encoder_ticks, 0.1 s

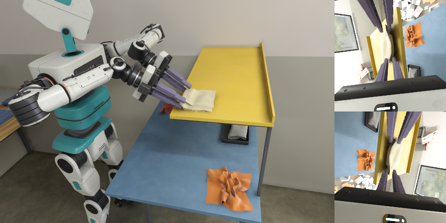R joints 109 41 -94 111 57 -63 -19, 612 -100 410, 80 22 -55, 56 6 83, 16. L joints 108 19 -92 104 51 -82 0, 600 16 410, 83 -5 -55, -55 -5 -83, 16. Torso joints 408. Base. Camera 887 -815 841, -36 77 -52, 92 37 -9
3287,2518,983,3311,2698,1330,1828,16,3279,2268,1005,3226,2634,1111,2043,16,408,0,0,2048

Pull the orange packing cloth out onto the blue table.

3292,2524,987,3323,2702,1323,1830,16,3284,2269,1010,3238,2639,1100,2048,16,408,0,0,2048
